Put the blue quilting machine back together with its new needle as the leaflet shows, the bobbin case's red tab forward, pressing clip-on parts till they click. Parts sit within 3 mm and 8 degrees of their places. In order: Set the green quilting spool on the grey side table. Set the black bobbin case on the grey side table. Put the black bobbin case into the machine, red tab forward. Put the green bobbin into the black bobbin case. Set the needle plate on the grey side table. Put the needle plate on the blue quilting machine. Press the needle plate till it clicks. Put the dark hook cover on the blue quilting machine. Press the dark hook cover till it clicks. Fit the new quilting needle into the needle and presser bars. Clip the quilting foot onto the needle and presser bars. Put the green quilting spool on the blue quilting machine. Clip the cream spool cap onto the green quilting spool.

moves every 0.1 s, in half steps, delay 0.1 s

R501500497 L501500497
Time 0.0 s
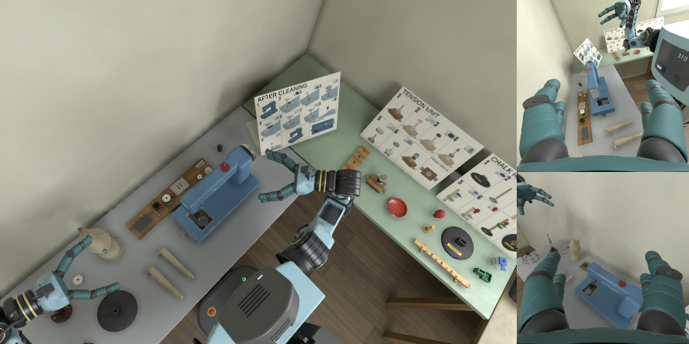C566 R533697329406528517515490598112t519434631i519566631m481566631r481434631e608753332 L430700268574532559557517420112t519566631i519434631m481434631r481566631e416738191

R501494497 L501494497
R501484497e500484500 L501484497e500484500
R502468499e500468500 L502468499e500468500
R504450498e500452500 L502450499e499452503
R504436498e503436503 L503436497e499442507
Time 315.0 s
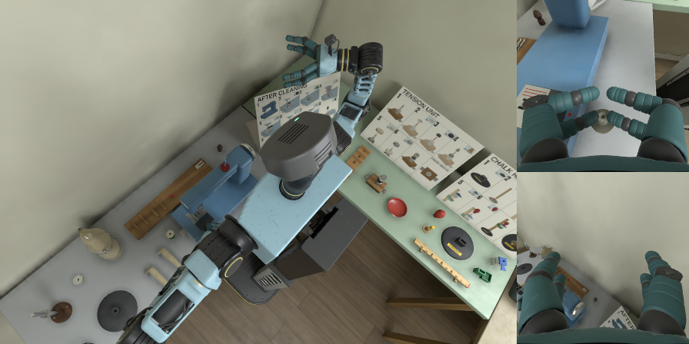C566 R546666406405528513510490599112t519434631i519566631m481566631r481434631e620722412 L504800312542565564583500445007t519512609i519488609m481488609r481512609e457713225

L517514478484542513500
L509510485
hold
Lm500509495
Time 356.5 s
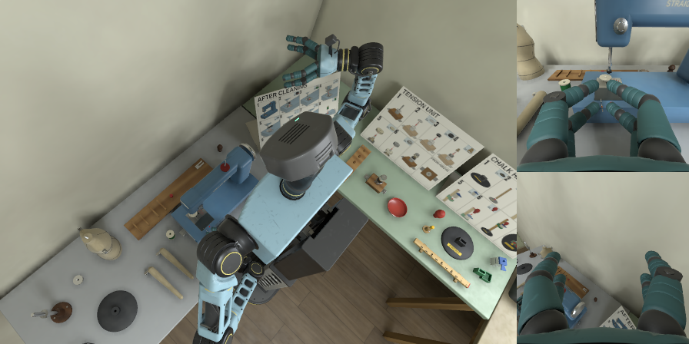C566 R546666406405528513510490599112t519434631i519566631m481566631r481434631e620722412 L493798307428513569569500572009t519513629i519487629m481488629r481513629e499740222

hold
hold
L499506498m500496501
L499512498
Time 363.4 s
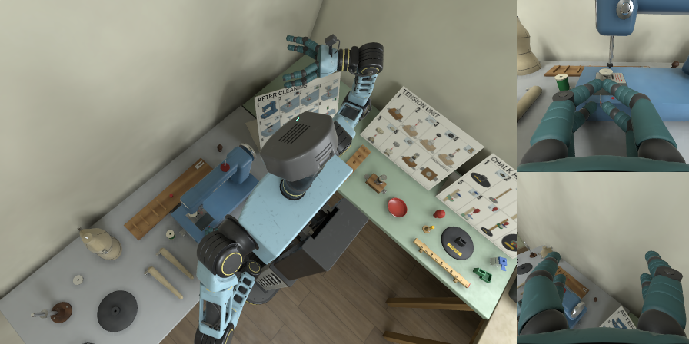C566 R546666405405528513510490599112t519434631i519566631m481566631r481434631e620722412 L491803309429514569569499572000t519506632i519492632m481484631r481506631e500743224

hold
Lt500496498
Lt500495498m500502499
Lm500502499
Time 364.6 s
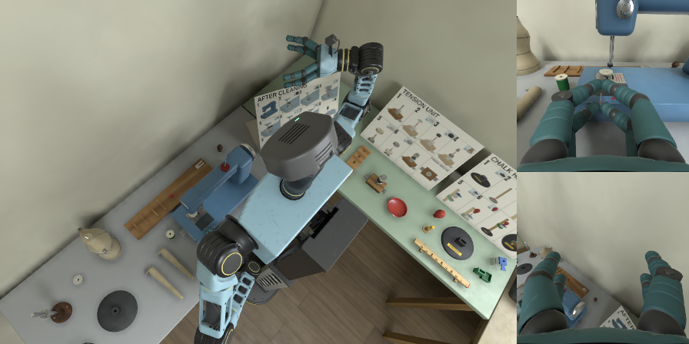C566 R546666406405528513510490599112t519434631i519566631m481566631r481434631e620722412 L491803309429514569569499572000t519505631i519492631m481488630r481504629e500743224

Li500505498
L499496498
L499494498
L500494500t500497499
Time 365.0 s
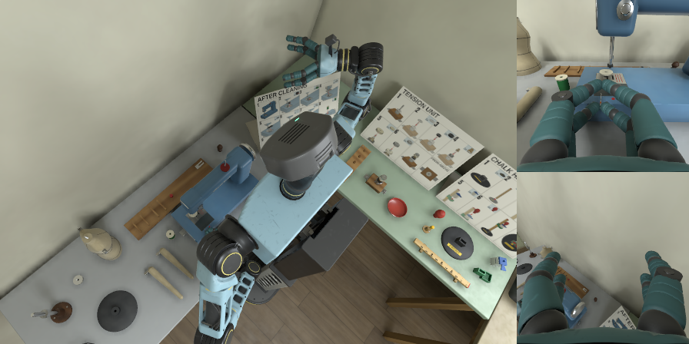C566 R546666406405528513510490599112t519434631i519566631m481566631r481434631e620722412 L491802309429514569569499572000t519505631i519493631m481488630r481504629e500742224

L500494500
Li500504498
hold
hold
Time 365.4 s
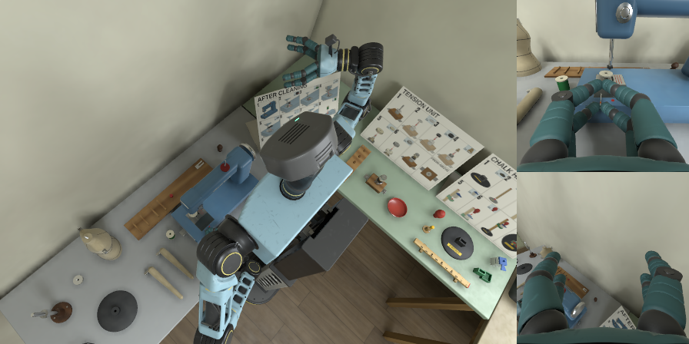C566 R546666406405528513510490599112t519434631i519566631m481566631r481434631e620722412 L491801309429514569569499572000t519505631i519492631m481488630r481504629e500742224

Lt500498499
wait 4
L487484499500506500500
L470470501497512499500
L444464501497524497500
L422466504494534496500
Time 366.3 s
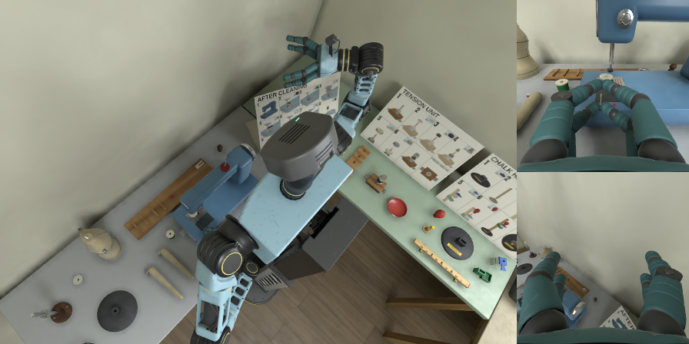C566 R546666406405528513510490599112t519434631i519566631m481566631r481434631e620722412 L489799309431515571572499570000t519505631i519492631m481488630r481504629e497741223

L405472506491542495500
L399476511488546492500
L396482516485546491500
L397486523483544490500
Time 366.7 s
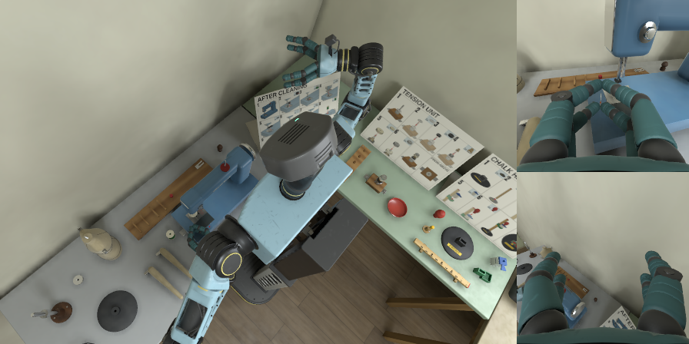C566 R546666405405528513510490599112t519434631i519566631m481566631r481434631e620722412 L473794311452522585587500549000t519505631i519492631m481488630r481504630e474726219

L399492528479542491500i500503498
L402498535477540490500
L407502542473538492500t500498498
L409508548468536491500
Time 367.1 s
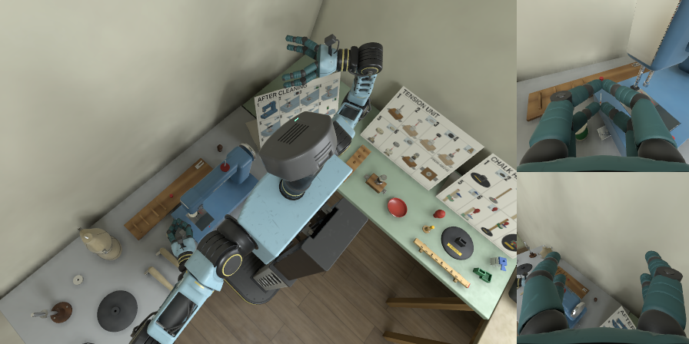C566 R546666406405528513510490599112t519434631i519566631m481566631r481434631e620722412 L457794317474535590596499528000t519505631i519492631m481488630r481504630e460714223

L417510551463532494500
L424514552461528494500
L442512548465522495500
L458508539471516497500
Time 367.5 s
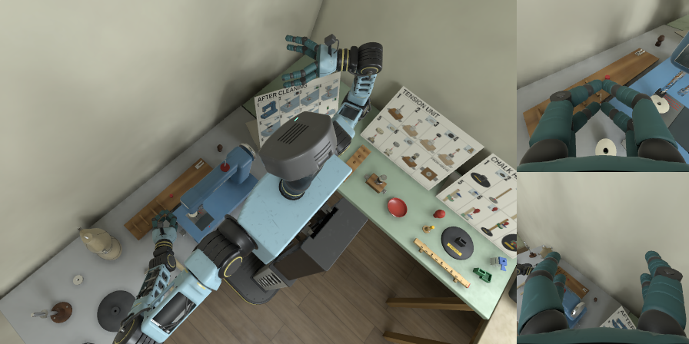C566 R546666406405528513510490599112t519434631i519566631m481566631r481434631e620722412 L447796324489550586599499513000t519505630i519492630m481488630r481504630e456711226

L469506530476510499500
L475506528480508499500e470500532
L473508530478508498500e458494541
L469508541470512499500e453492554
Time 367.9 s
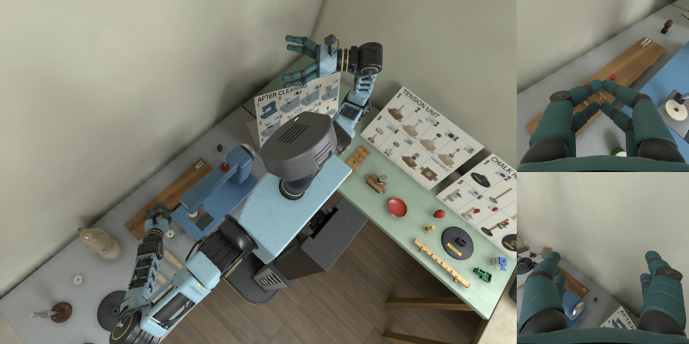C566 R546666406405528513510490599112t519434631i519566631m481566631r481434631e620722412 L442798330496561579600499506000t519505630i519492630m481488630r481504630e454713229

L467506550461514501500
L471504557455514501500
L481502560452512500500
L488502557451510501500
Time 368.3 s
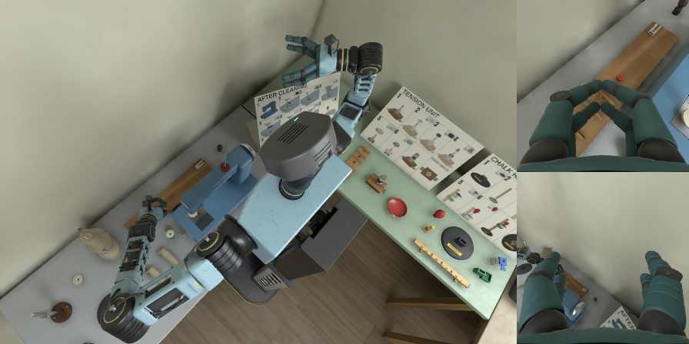C566 R546666406405528513510490599112t519434631i519566631m481566631r481434631e620722412 L437800337501576565600499499000t519505630i519492630m481488630r481504630e447714238

L497500555451508503500
L505500550451506503500
L513500547450504503500
L520502544450504503500
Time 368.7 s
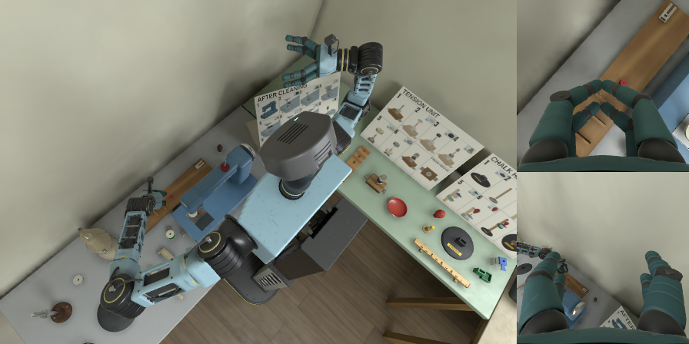C566 R546666406405528513510490599112t519434631i519566631m481566631r481434631e620722412 L437801346503592539600499495000t519505630i519492630m481488630r481504630e442721254

L527502541450504505500
L535502538450502505500
L540502534452500504500
L542502528452500504500
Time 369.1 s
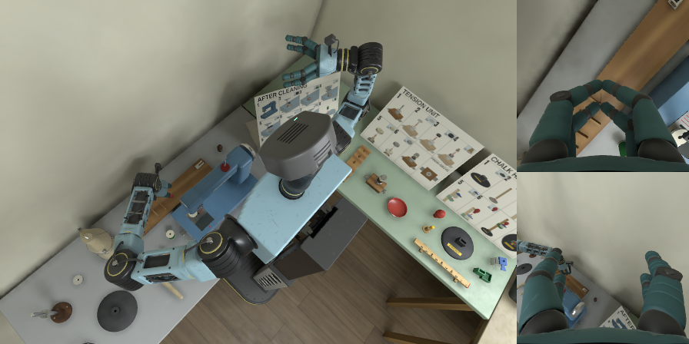C566 R546666406405528513510490599112t519434631i519566631m481566631r481434631e620722412 L440802351502599517600499493000t519505630i519492630m481488630r481504630e440725267

L540504523457500505500
L537504517463500504500
L529502514473498502500
L520500507483500500500
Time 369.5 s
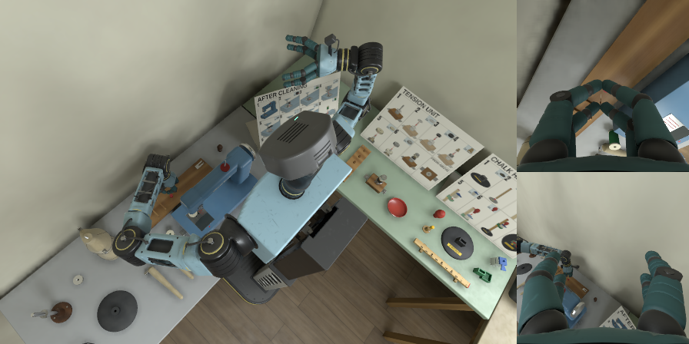C566 R546666406405528513510490599112t519434631i519566631m481566631r481434631e620722412 L447803355500600491600500494000t519505630i519492630m481488630r481504630e443728286

L510498503492500501500
hold
hold
hold
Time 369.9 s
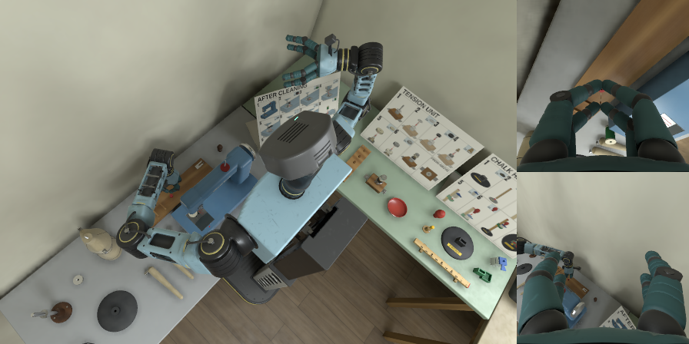C566 R546666406405528513510490599112t519434631i519566631m481566631r481434631e620722412 L448803356499599488600500494000t519505630i519492630m481488630r481504630e443728289

hold
hold
L500500496
L502500495e496494502
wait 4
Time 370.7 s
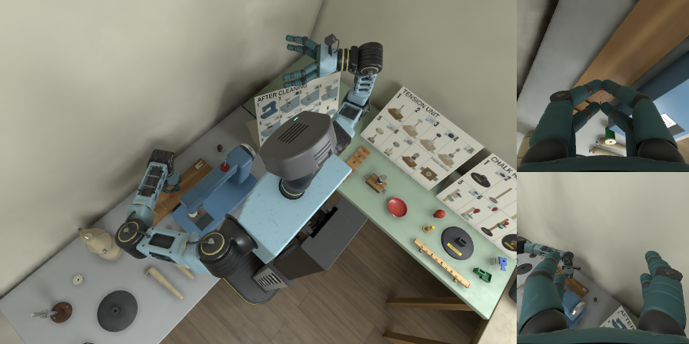C566 R546666406405528513510490599112t519434631i519566631m481566631r481434631e620722412 L448803355499599488600500494000t519505630i519492630m481488630r481504630e443727289

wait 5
L501502497t500499500
L501504497
L501508497
L501508497t500498499
L501508497
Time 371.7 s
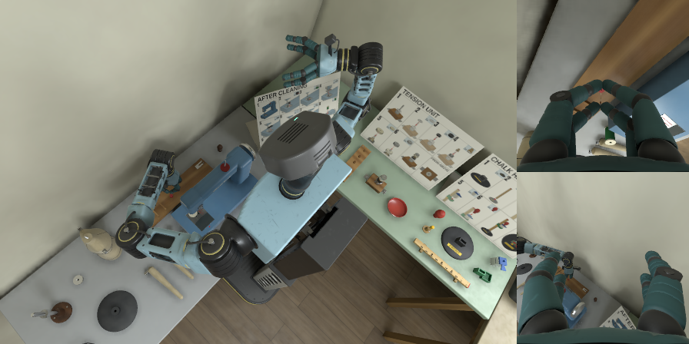C566 R546666406405528513510490599112t519434631i519566631m481566631r481434631e620722412 L449804355499599488600500494000t519506631i519492630m481488630r481504630e443728289

L500508496
L498508496
L498508496
L499508498
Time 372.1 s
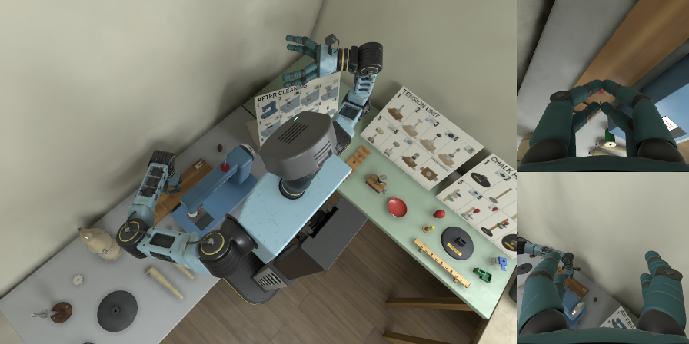C566 R546666406405528513510490599112t519434631i519566631m481566631r481434631e620722412 L448805355499599488600500494000t519506630i519492630m481488630r481504630e443728289

L501508497
hold
hold
hold
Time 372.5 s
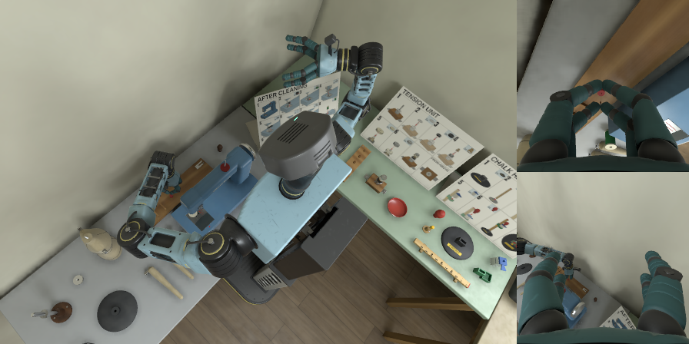C566 R546666406405528513510490599112t519434631i519566631m481566631r481434631e620722412 L448806355499599488600500494000t519506630i519492630m481488630r481504630e444729289

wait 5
Lt500498499
L499500498
L499504498
L501506497
L501508497
L501508497
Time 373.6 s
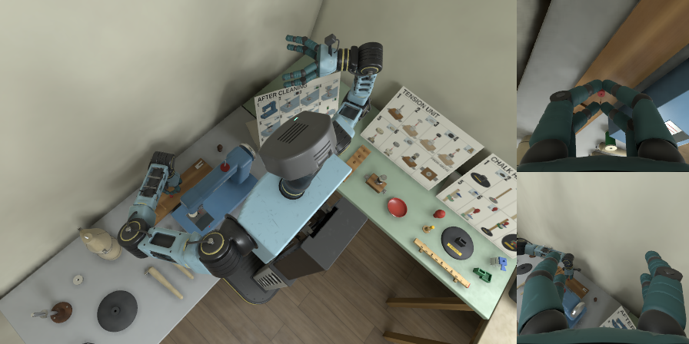C566 R546666406405528513510490599112t519434631i519566631m481566631r481434631e620722412 L448807355499599488600500494000t519506630i519492630m481488630r481504630e444729289

L499508498
L499508498
hold
hold
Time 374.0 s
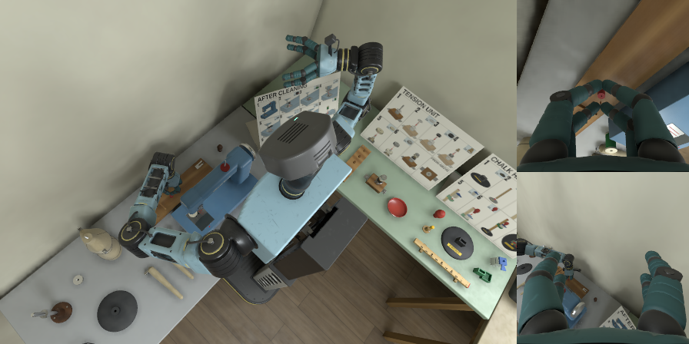C566 R546666406405528513510490599112t519434631i519566631m481566631r481434631e620722412 L448808355499599488600500494000t519506630i519492630m481488630r481504630e444729289

hold
hold
Lt500499500i500502499r500499500
L501498497t500506501i500496500m500498500r500505501
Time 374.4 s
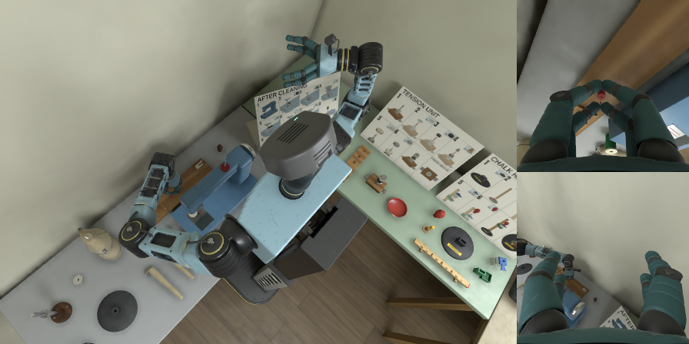C566 R546666406405528513510490599112t519434631i519566631m481566631r481434631e620722412 L448809355499599488600500494000t519506630i519492630m481488630r481504630e444730289

Lt500514501i500488501m500494501r500512502
Lt500516500i500486501m500493501r500514501
Lt500511500
Li500495500
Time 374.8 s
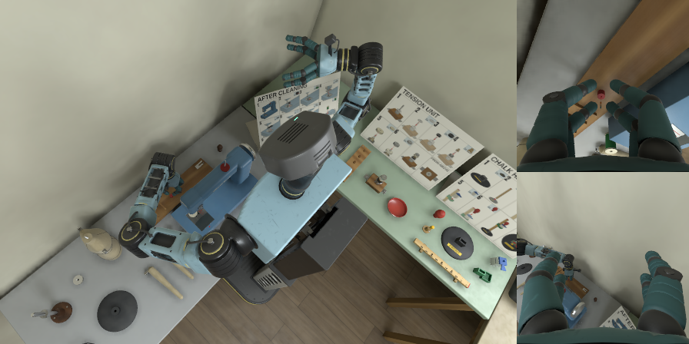C566 R546666406405528513510490599112t519434631i519566631m481566631r481434631e620722412 L448809355499599488600500494021t519519631i519482631m481483631r481515631e444729289

Lt500501500
Lt500499500
Li500501500
hold
Lt500499500
Li500501500
Lt500499500i500501500
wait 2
L501488497
L501476497
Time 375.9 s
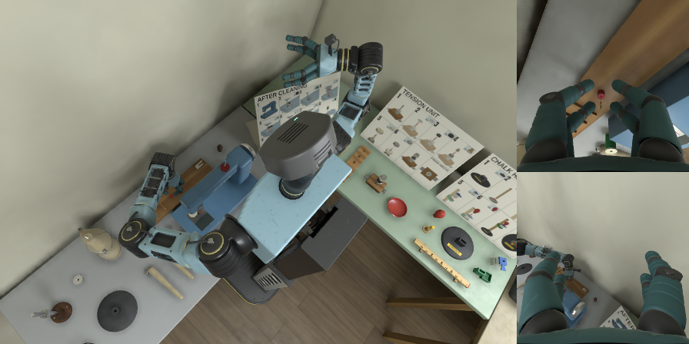C566 R546666406405528513510490599112t519434631i519566631m481566631r481434631e620722412 L448809355499599488600500494023t519520631i519481631m481481631r481519631e444729289

L501462497
L499454498
L499462498
hold
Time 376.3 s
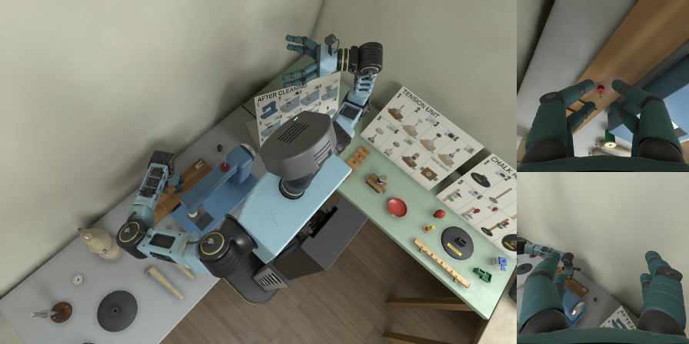C566 R546666406405528513510490599112t519434631i519566631m481566631r481434631e620722412 L449804355499599488600500494023t519520631i519481631m481481631r481519631e443728288

hold
hold
hold
hold
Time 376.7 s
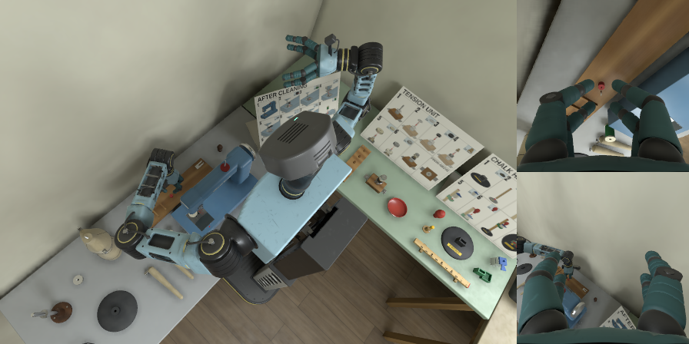C566 R546666406405528513510490599112t519434631i519566631m481566631r481434631e620722412 L448801355499599488600500494023t519520631i519481631m481481631r481519631e443727288

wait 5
Lt500504502i500496502m500495502r500505502
Lt500518504i500482504m500481504r500519504
Lt500533503i500466503m500465503r500535503
Lt500536499i500459499m500459499r500541499
Lt500530496i500467496m500468496r500532496
Li500481496m500481496r500519496
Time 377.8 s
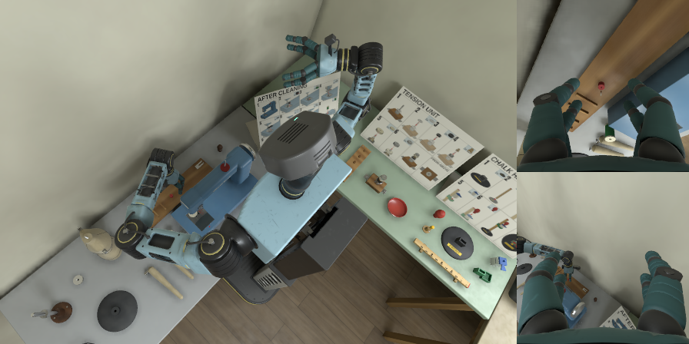C566 R546666406405528513510490599112t519434631i519566631m481566631r481434631e620722412 L448801355499599488600500494091t519554634i519447635m481447634r481553634e443727288

hold
hold
L501500497508504499500t500498500i500502499m500503499r500497499
L501500497516510498500t500488500i500511500m500511500r500489500
